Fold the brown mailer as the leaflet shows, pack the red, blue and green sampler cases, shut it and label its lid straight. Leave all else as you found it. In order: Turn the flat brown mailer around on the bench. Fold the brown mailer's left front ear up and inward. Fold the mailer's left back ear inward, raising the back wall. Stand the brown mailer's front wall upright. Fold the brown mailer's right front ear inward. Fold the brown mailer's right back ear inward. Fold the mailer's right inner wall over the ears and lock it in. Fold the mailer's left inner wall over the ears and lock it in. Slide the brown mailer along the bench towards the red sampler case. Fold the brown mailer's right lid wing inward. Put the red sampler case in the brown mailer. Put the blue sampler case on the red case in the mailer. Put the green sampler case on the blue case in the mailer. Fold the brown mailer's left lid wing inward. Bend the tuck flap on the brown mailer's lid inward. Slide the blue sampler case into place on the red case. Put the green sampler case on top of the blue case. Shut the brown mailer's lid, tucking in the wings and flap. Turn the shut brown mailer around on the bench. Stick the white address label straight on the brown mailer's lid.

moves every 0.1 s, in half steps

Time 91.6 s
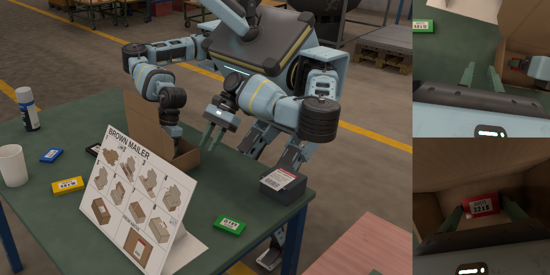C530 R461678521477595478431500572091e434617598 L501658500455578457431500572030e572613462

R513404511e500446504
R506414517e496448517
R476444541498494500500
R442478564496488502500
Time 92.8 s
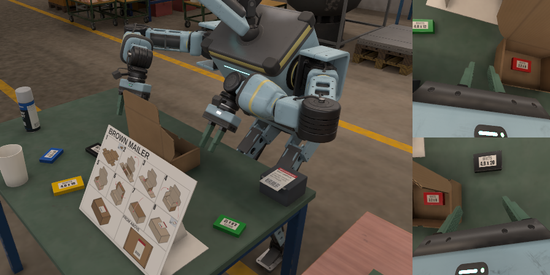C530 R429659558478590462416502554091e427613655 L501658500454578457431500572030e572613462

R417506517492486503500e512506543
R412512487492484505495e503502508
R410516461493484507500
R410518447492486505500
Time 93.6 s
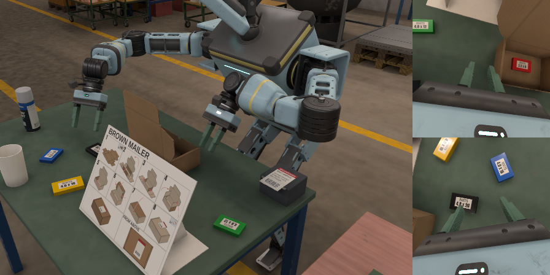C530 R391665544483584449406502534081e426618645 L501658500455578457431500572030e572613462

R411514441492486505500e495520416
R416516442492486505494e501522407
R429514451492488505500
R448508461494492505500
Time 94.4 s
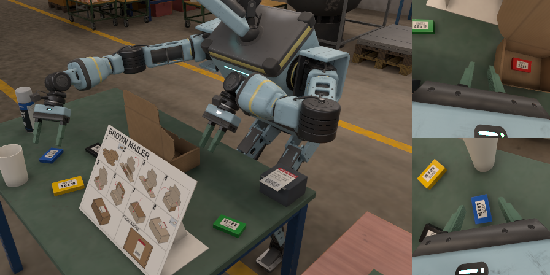C530 R365669527488579440402500520075e429625612 L501658500455578457431500572030e572613462

hold
hold
hold
R510526499500500500492
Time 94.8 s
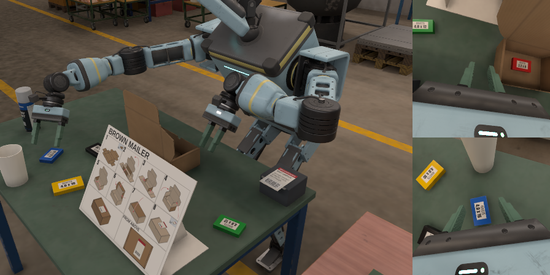C530 R364669527488579440402500520075e430625610 L501658500454578457431500572030e572613462

R518550498500500500485
R514554501
R504538502
R500522500
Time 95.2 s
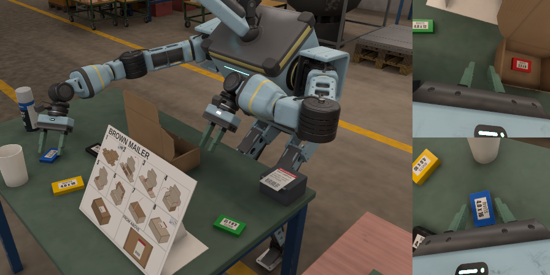C530 R367679527488579440402500520060e429630613 L501658500454578457431500572030e572613462

hold
R500500500
R500498502500502500460
R500500502500502500460
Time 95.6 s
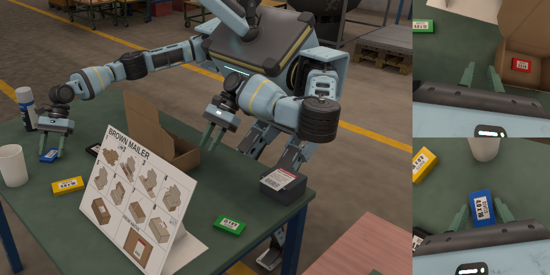C530 R367680527487579440402500520051e430630613 L501658500454578457431500572030e572613462

R500500500500500500460
R500500498500498500490
R500500498500500500490
R500500500500500500490
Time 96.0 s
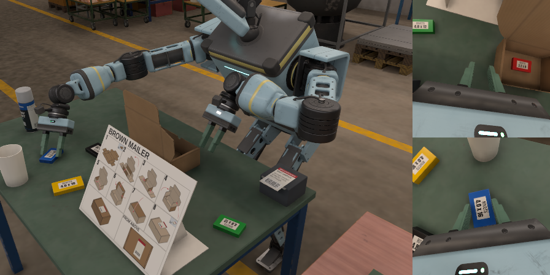C530 R367680526487579440402500520046e430630612 L501658500454578457431500572030e572613462

hold
hold
hold
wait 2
R500476500
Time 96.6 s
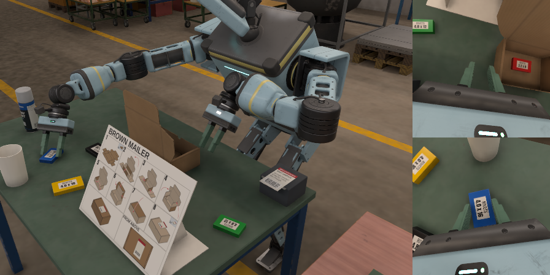C530 R367680527488579440402500520046e430630612 L501658500454578457431500572030e572613462

R502454502e494472517
R519456512500504500500e483470548
R539476524500506500500
R548488533498508498500
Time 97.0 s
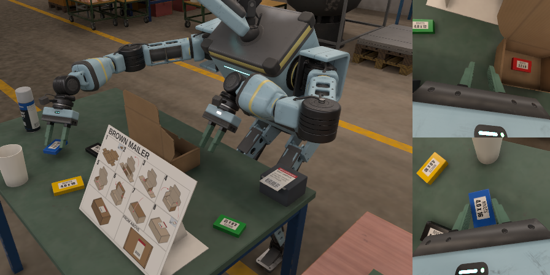C530 R372672530485579441403499524046e427625622 L501658500454578457431500572030e572613462

R552486535498508498500
R565482542500510498500
R580480550500512498500
R586476556500512498500e505474592
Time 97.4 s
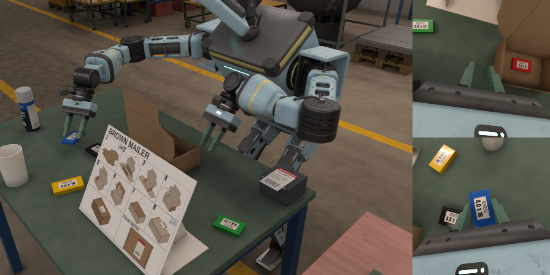C530 R386668540480579442405500532046e425622641 L501658500454578457431500572030e572613462

R590476557500512498500e511474587
R590476557500514498500e514480579
R590476559500514498500
R590476559502514498500
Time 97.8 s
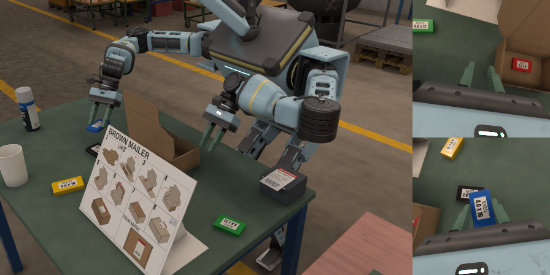C530 R405663553474579444409500542046e428618659 L501658500455578457431500572030e572613462

R588474557502514500500
R587478547500516500500
R586480531500514500500
R580486496502514498500e491488471
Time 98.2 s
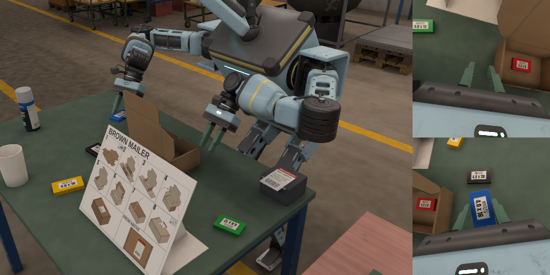C530 R423659562468578447415500552046e431617668 L501658500454578457431500572030e572613462

R574494460502514498500e476488424
R571500432502514500500e469492391
R572500422500514500500e475498370
R572498416500516500500e482494363
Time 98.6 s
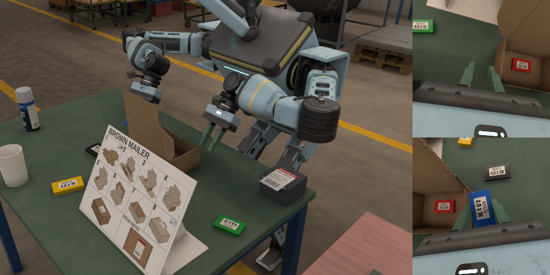C530 R439658548463579451421500561046e426615647 L501658500455578456431500572030e572613462

R570500416500516500500e497492356
R570500416500514500500
R568504419500514500500
R563516425500512500500
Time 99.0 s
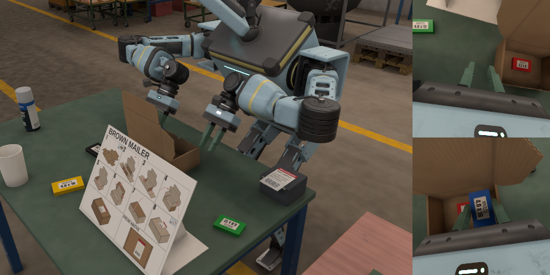C530 R454659530457579456428500569046e427615617 L501658500455578457431500572030e572613462

R554530436498510500500e530514402
R535552452e525524433
R517568468500502500500e518536460
R506566483e510540483
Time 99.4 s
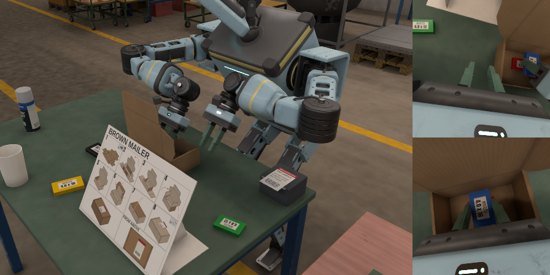C530 R460671520455579458431500572046e433620601 L501658500454578457431500572030e572613462

R503552492500500500515e505532493
R502530498e502514498
hold
hold
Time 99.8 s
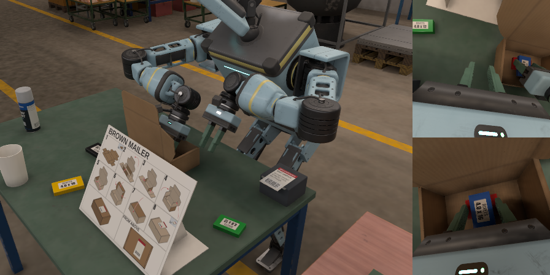C530 R461676520455579458431500572061e434624600 L501658500455578457431500572030e572613462

hold
hold
R507456507 L506502459506494495519
R510414517500500500495 L512506418511488491538
R502414536e487450527 L518508400513486491500e583498485
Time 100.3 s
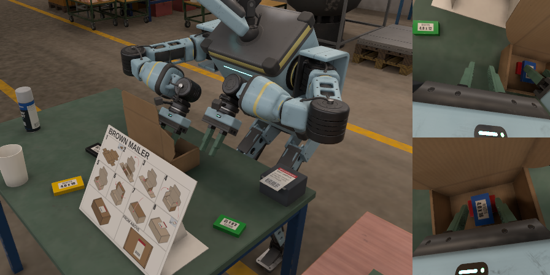C530 R462667522455579457431500572058e433620601 L502659491459581458428500569030e579613461

R486440556500500500490 L518512404513488491540
R466466578 L518514406513488489540
R453484593500500500492 L522520405513486489540
R450494598e474496619 L525524407513486491532
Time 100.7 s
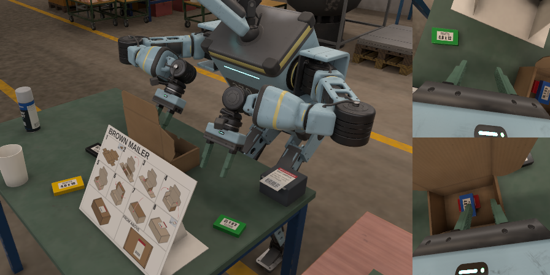C530 R455658537455579457431500572040e427615617 L507662471469588463421499562070e593614460

R450494600498500502492e485496626 L525526409511488491527
R450494600e496494633 L525528409511488489500
R453494591 L525528409511488489509
R471496555 L525528409513488491500
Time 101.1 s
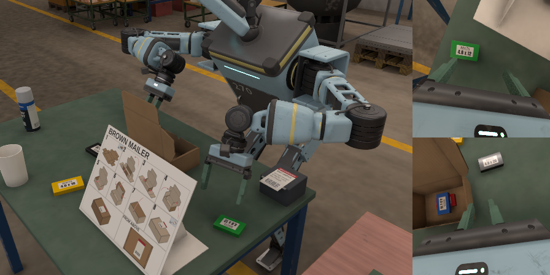C530 R445657558455578456431500572032e426614646 L512668451479593469416499554106e600616460

R490500519 L523526415511488491500
L515516446
L504506479502498498500
hold
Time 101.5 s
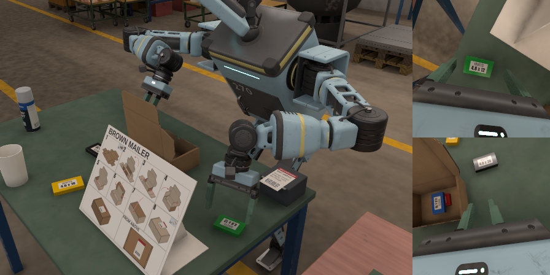C530 R443657561455578456431500572032e426615649 L516672439485595474413500550106e600617460

hold
hold
hold
L502524500500500500492
